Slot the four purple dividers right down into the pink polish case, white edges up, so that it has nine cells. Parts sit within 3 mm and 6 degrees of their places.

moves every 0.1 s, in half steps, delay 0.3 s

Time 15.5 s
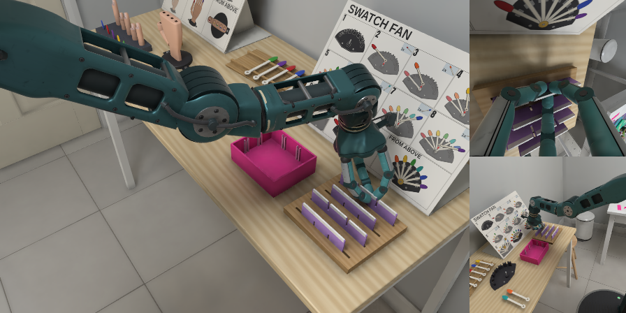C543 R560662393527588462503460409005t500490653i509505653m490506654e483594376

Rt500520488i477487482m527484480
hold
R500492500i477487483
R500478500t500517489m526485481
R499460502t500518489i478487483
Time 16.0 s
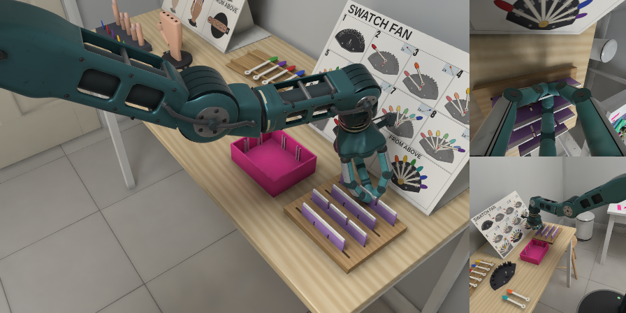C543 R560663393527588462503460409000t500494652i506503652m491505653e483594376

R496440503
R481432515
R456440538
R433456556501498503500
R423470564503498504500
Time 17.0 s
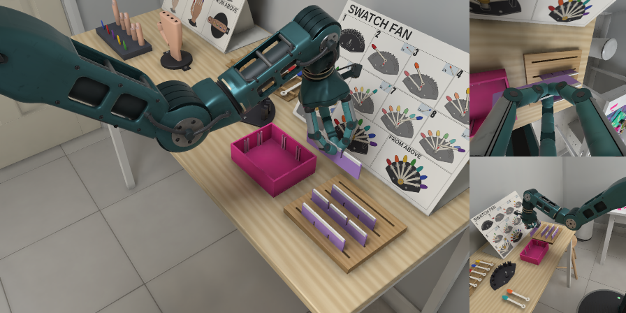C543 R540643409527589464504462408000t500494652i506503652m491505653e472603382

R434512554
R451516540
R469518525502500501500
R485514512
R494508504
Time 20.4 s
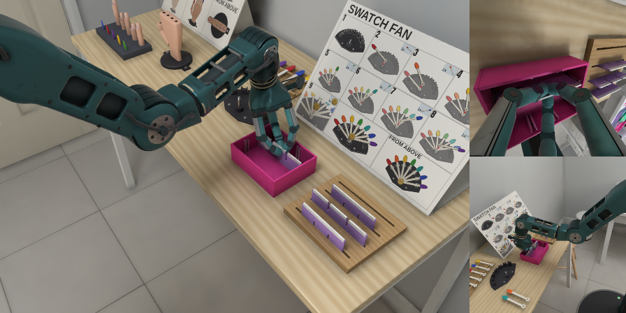C543 R518663428524588460505457410000t500494652i506503652m491505653e457609390

Rt500498499i502501499m499501499
Rt500494500i505503500m496502499
Rt500492500i507504500m496502499
Rt500494501i505503501m497501500
Rt500498500m500500499
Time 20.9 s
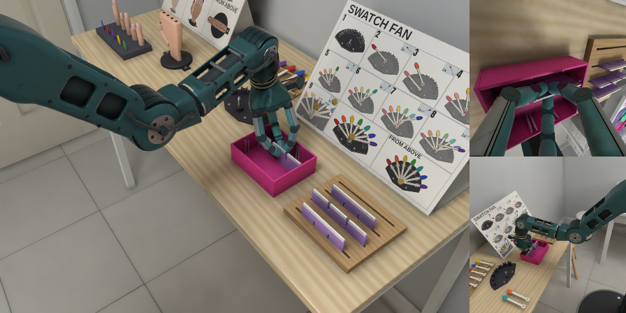C543 R518663428524588460505457410005t500491652i508505652m488507653e457609390

Rm501499500
hold
R500496500
R500478500
R502458496
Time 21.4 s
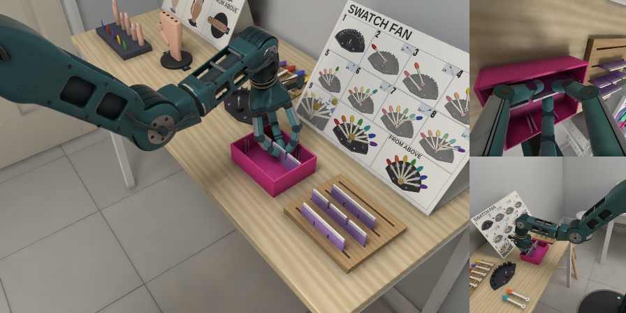C543 R518663428524588460505457410016t500484652i514508653m486508652e457609390

R512444477
R526444453
R538460430
R547480412501502498500
R551492405
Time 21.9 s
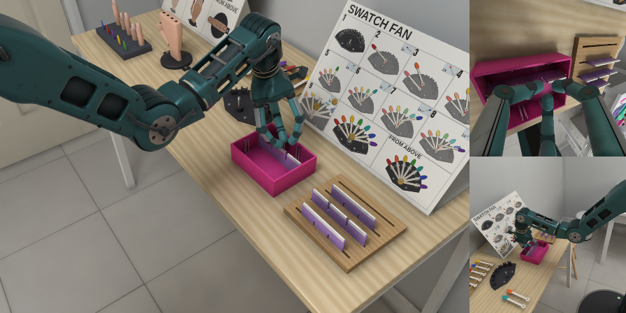C543 R520653424525588460505458410016t500484652i514508653m486508653e458609389

R553498406
R553502406501500498500
R550508406
R545512415499502497500
R538516430499502497500
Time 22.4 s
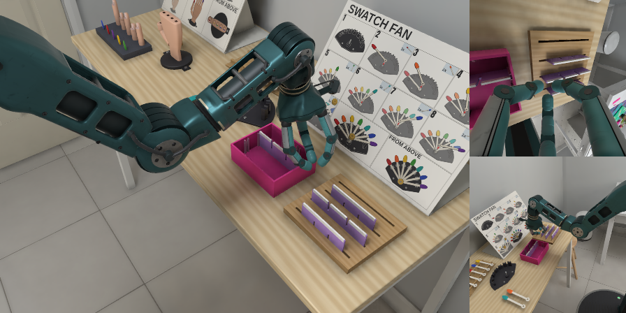C543 R533649401525589461504459409016t500484652i514508653m486508653e463611379

R526520453
R515518474501500498500
R505510489
R502504496
hold
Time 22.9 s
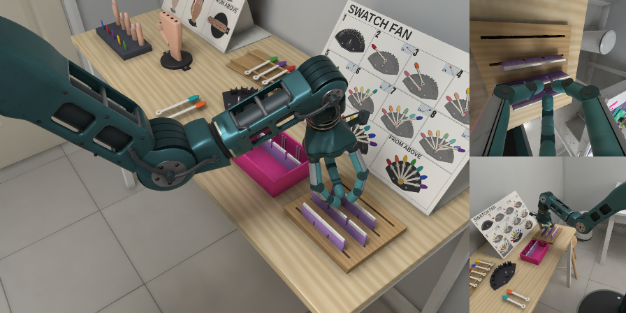C543 R543653382526588461503459409016t500484652i514508653m486508653e467611369

hold
R500508500
R500518500
R498528499
R500532500
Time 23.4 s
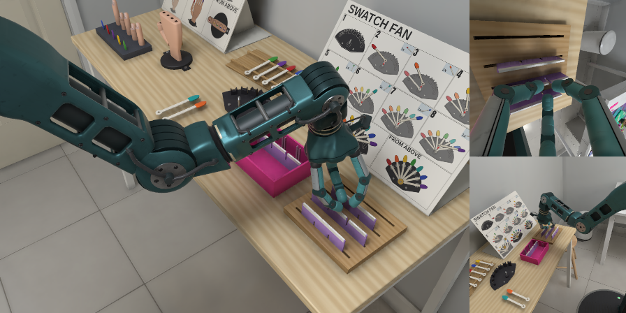C543 R543654381527588461502459409016t500484652i514508653m486508653e467611368

R500530500
R500520500
R499510502
hold
hold
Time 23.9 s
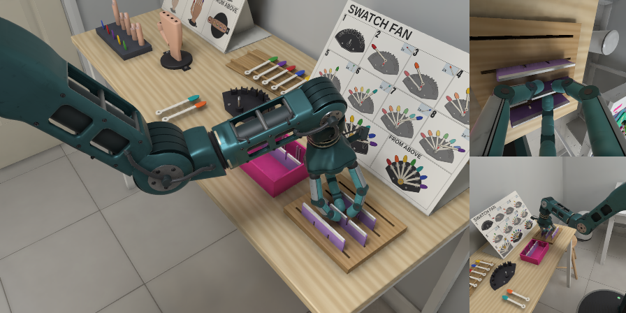C543 R543662381527588461502459409016t500484652i514508653m486508653e466612368

R500500500
Rt500502500i497499500m503499500
Rt500504500i495497500m504497500
Rt500504500m505497500
Rt500504500i495497500m505497500
Rt500504501i495497500m501500500
Rt500504500i494497499
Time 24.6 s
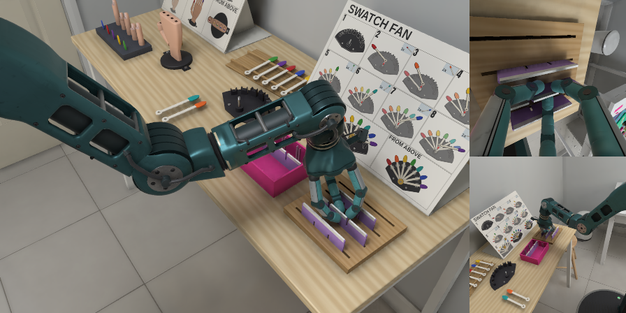C543 R543662381527588461503459409012t500486652i512507653m488507653e466612368

Rt500503499i495497497m506496497
Rt500509494i487492491m516491491
Rt500515490i479488484m524486484
Rt500516489i477487482m526485481
R500498500
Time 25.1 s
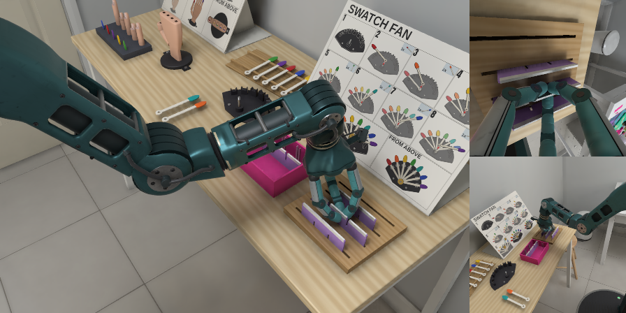C543 R543662381527588461503459409004t500491653i507504653m489506653e466612368

R500486500t500515491
R500472500
R499450502
R495434506
R477436528
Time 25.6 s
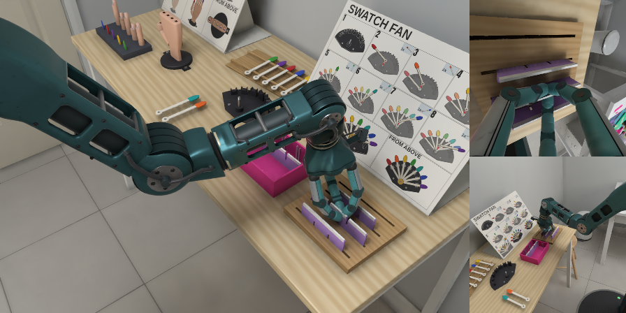C543 R543661381527588461503459409000t500493650i506503652m491505653e466612368

R457446554501498503500
R442464569503498504500
R437478576
R436488577501500503500
R436494577503500504500
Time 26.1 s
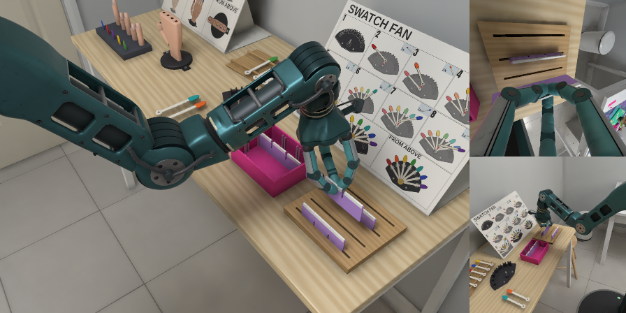C543 R538647387527589462503460408000t500493651i506503652m491505653e466612371

R436502577504498502500
R437508576504498502500
R445512568
R454514555504500502500
R470518536
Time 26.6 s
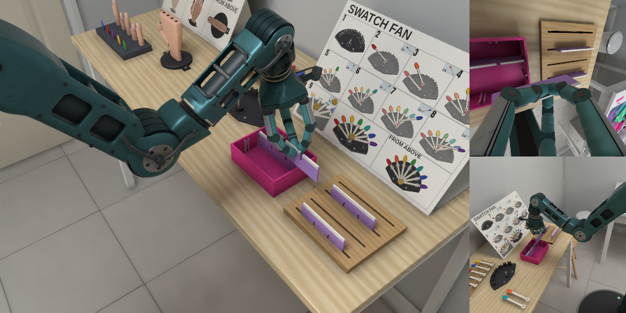C543 R521644408526590465505462408000t500493651i506503652m491505653e458614379

R483518520
R493510510
hold
R500500500
hold
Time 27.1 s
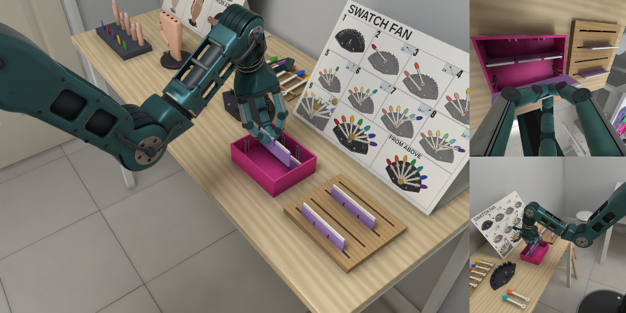C543 R511648421525591466506464407000t500493651i506503652m491505653e452615384

R500502500499500502500
R502508501495500506500
R504514502491500509500
R503514499492500507500
R501512498
R501508498
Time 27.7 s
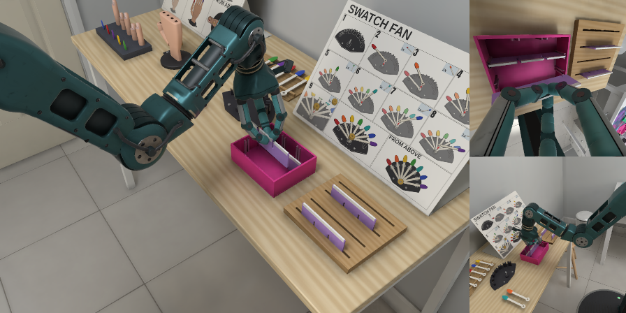C543 R510649422523591465507463407000t500493651i506503652m491505653e453614384

R502506496
R501506498497500496500
R499512502494500495500
R498516504494500495500
R498520504496498495500
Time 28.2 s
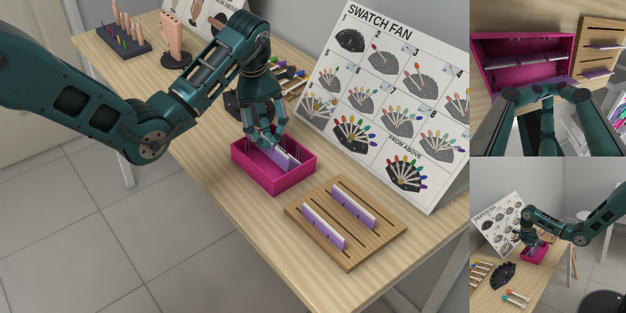C543 R511652421520590462508460409000t500493651i506503652m491505653e454613385

R497524501496500498500
R497528501498500499500
R499528502
R500528500
R500522500
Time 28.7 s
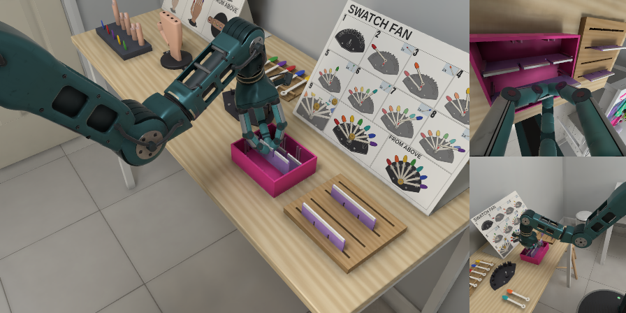C543 R511656422524587458506455411000t500493651i506503652m491505653e452614386

R500514500
hold
hold
R500500500
hold
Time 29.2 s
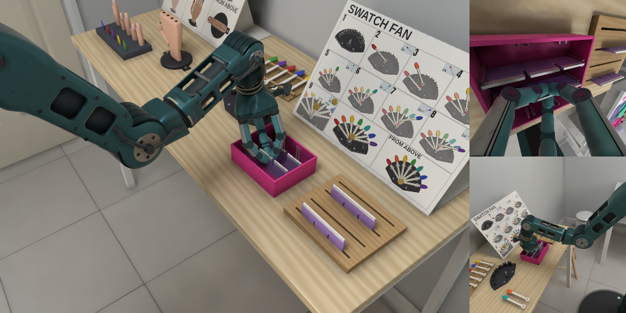C543 R511663422524587457506455411000t500493650i506503652m491505653e451615385

hold
Rt500509494i485491488m519489487
Rt500499499i498499496m506497495
Rt500492502i507504501m496502500
Rt500491502i508505501m495503500
Rt500491502i509505502m495503500
Rt500496501i505503501m497502500
Rt500499500i501501500m499500500
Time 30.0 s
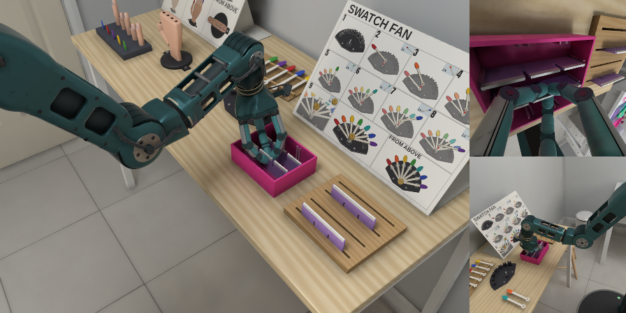C543 R511663422524587458506455411003t500491650i507504651m490506652e451615385

Rt500501500
Ri499499500
R500496500
R500480500
R500464500
R500464500
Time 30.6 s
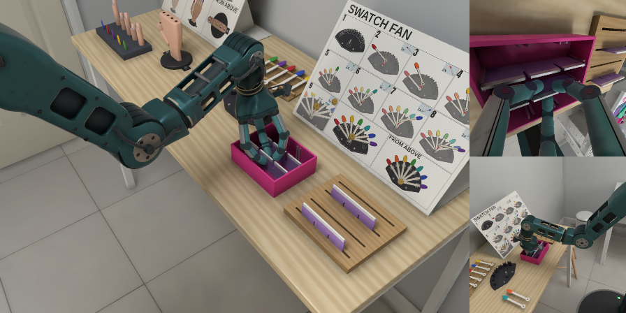C543 R511663422524587458506455411017t500484652i514508652m486508652e451615385

R498472499
R498484499
R500494500
hold
hold
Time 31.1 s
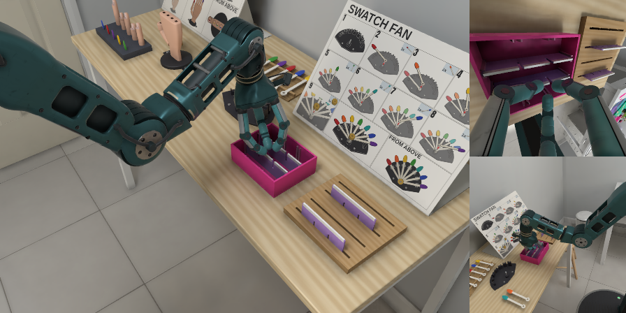C543 R511655422524587458506455411016t500484652i514508652m486508652e452614386

R500496500e500490500
R500484500e500478500
R500468500e500466500
R500454500e502460501
R500448500e502456501
R500450500e502456501
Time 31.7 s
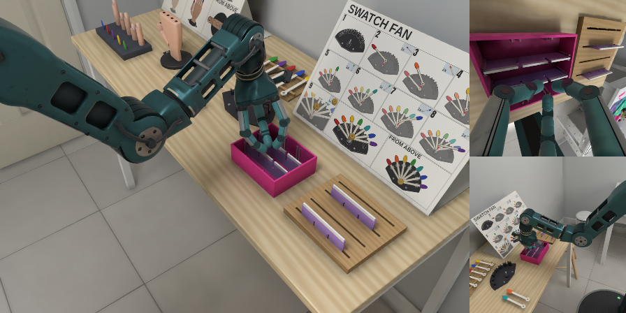C543 R511653422524587458506455411016t500484652i514508652m486508652e452612386

R500456500e502458501
R500460500e500460500
R500462500e500460500
R500468500e498460499
R500484500e499472497
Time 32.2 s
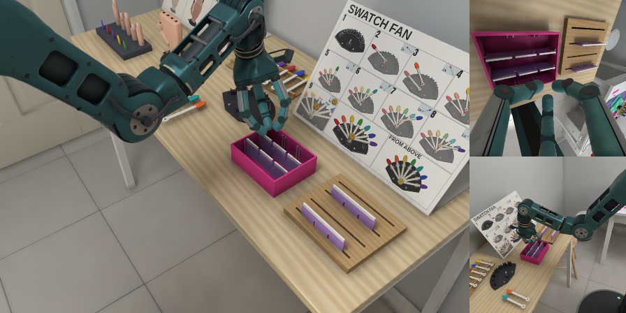C543 R511640422524587458506455411016t500484652i514508652m486508652e453600386

hold
hold
R500498500
hold
hold
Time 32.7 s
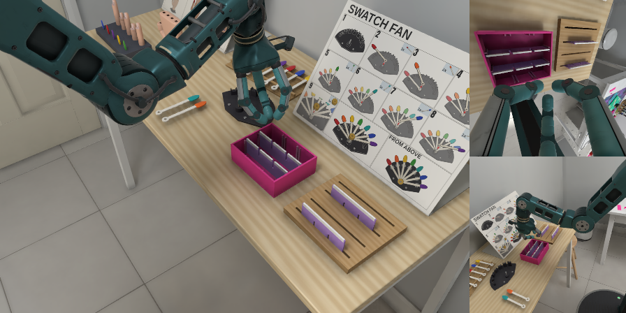C543 R511634422524587458506455411016t500484652i514508652m486508652e452592386

R506502492502506501500
R517504484506512501500
R529508474512520499500
R537512467514528498500
R542514461515532501500
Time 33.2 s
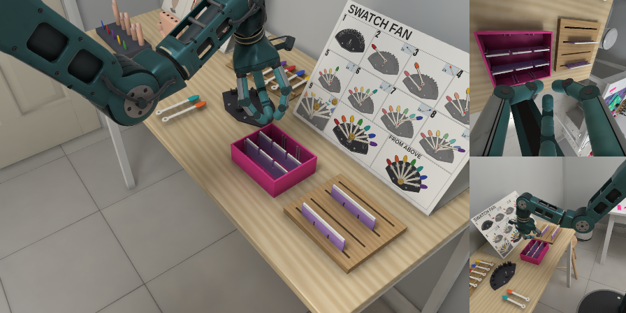C543 R511634421523588458505455411016t500484652i514508652m486508652e453593386

R545514460515532501500
R544514462516530499500
R542514461514530498500
R542514461516532499500
R542514461516532499500
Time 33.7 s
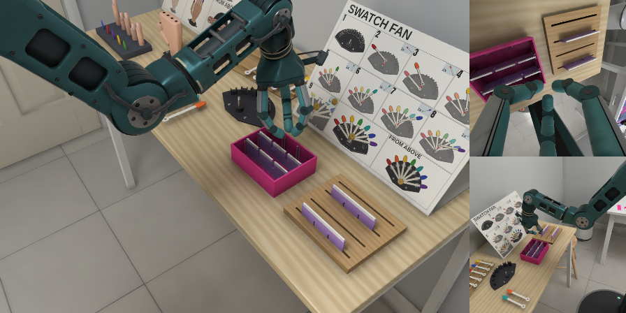C543 R521638412513593464482467407016t500484652i514508652m486508652e457593380

R542516461516530499500
R541516463514530498500
R541516463514532498500
R541518463516532499500
R541520460516530499500
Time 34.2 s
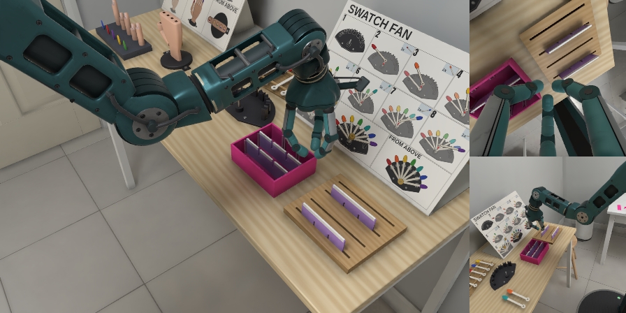C543 R532642402504597476455480413016t500484652i514508652m486508652e462592373

R541520460515530497500
R540522462515532497500
R538524465516532499500
R529524474513526500500
R518522482510518498500
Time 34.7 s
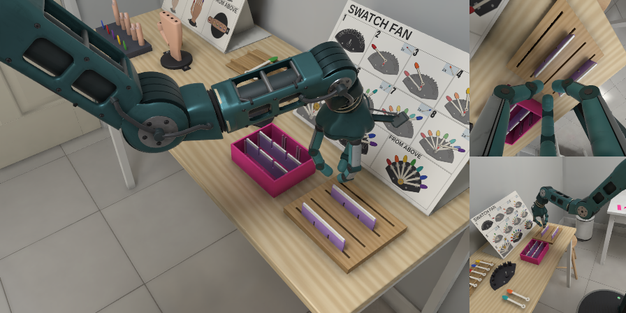C543 R543647392500599489432492427016t500484652i514508652m486508652e467590367

R507514490
R501506498501504498500
hold
hold
R500508500500498500500
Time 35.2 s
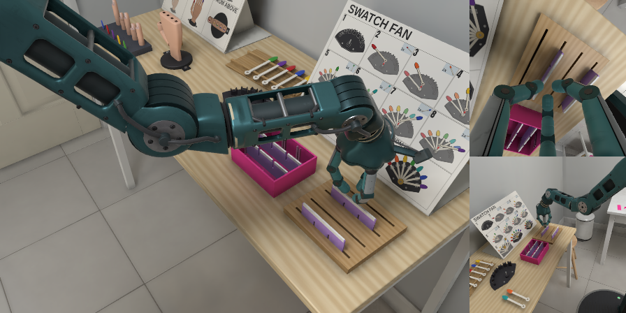C543 R549653386499600500418499442016t500484652i514508652m486508652e471588363

R500518500
R501528498
R501532498
R500528500
R500520500
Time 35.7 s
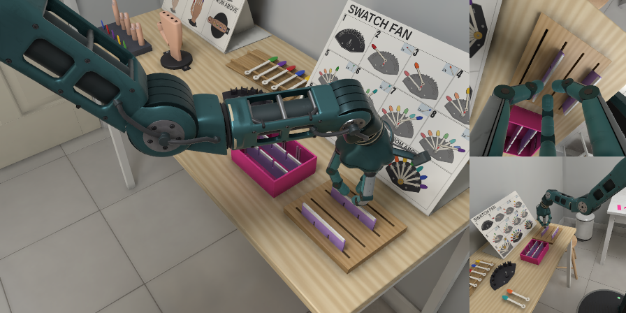C543 R549655386499600500418500443016t500484652i514508652m486508652e471588363

R500510500
hold
hold
Rt500503500i498499500m502499500
Rt500505500i496498500m504498500
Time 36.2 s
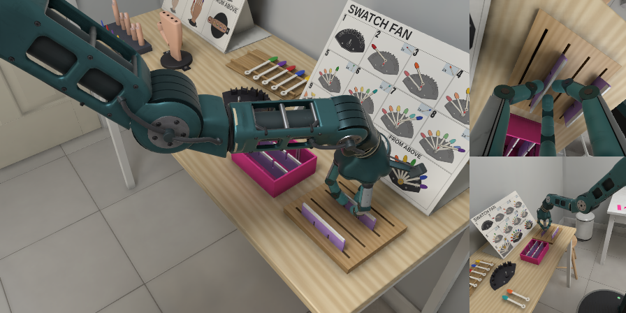C543 R549661386500600500418500443016t500484652i514508652m486508652e472587364

Rt500505500
Rt500505500i496498500m504498500
Rt500505500i496497500m504498500
Rt500500499i499500500m505497500
Rt500499499
Rm506497499
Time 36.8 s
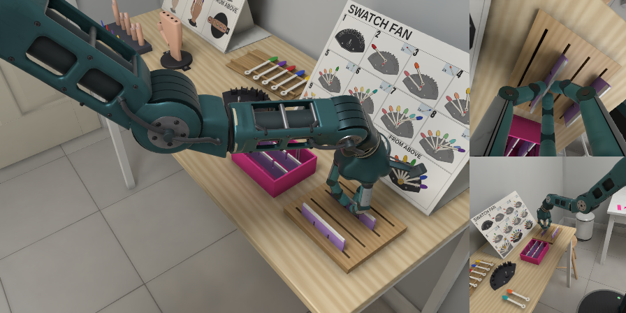C543 R549661386500600500418500443008t500489653i511506653m489506653e472587364

Rt500507497i493496496m505497496
Rt500515493i484491490m513492490
Rt500521489i478487484m520488484
Rt500521488i479488485m521487484
R500498500
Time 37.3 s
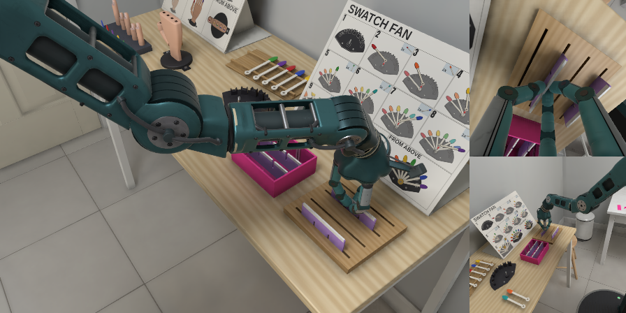C543 R549661386500600500418500443004t500488653i509505652m493504653e472587364

R500486500t500520489m520487485
R500472500i481488486m520487485
R499450502498498499500i479488485m521488484
R495434504498494499500
R486442513500482500500
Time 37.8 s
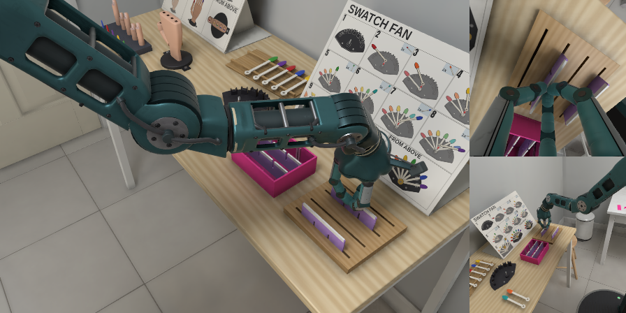C543 R549659386500600500418500443000t500490652i506503651m494503651e472587364

R477460522500470500500
R476474526500464500500
R476482526500462500500
R474488525500462500500
R473490527498464499500
